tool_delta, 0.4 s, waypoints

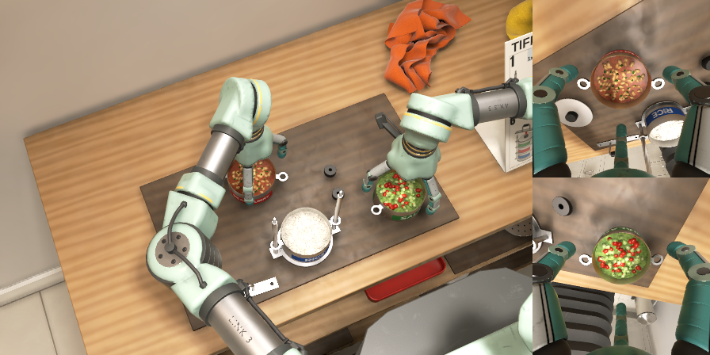R 240 1109 519, 0 100 -1, 99 0 13, 129, tips 0 -73 147, 63 36 147, -63 36 146. L -58 1115 557, 0 100 0, 88 0 47, 122, tips 0 68 147, 61 -35 147, -61 -35 147. Base. Camera 1205, -2 90 43, 100 3 0

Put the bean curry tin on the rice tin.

R500500500500500500501t500499500i500500500m500500500 L502500544500500500492t500498500i496503500m504503500 B500500500
